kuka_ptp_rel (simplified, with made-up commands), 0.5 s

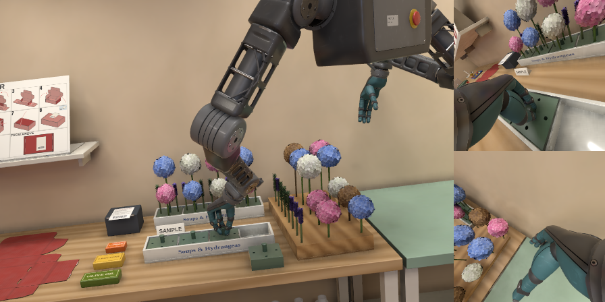R joints -37 20 39 136 49 -96 31, 250 -395 340, -25 49 -84, 77 -43 -48, 96, tips 15 -12 123, 21 106 124, 4 106 125, -13 107 122. L joints 17 38 -71 86 -16 -50 93, 427 199 58, 6 0 -100, -99 -15 -6, 5, tips 15 -35 125, 24 -54 126, 7 -56 125, -10 -43 55. Torso joints 764. Base. Camera -634 1067 617, 74 -64 -21, -67 -74 -11

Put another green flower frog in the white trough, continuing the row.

L: PTP_REL {A1 -0.02, A2 -0.20, A3 0.00, A4 -0.43, A5 -0.13, A6 0.23, A7 0.09}
L: GRIP(19.0)
L: SET_thumb({thumb_x -1.1, thumb_y 26.5, thumb_z 6.0})
L: SET_index({index_x 2.8, index_y -20.3, index_z 3.5})
L: SET_middle({middle_x 1.1, middle_y -19.7, middle_z 6.0})
L: SET_ring({ring_x 0.0, ring_y 1.0, ring_z 2.0})
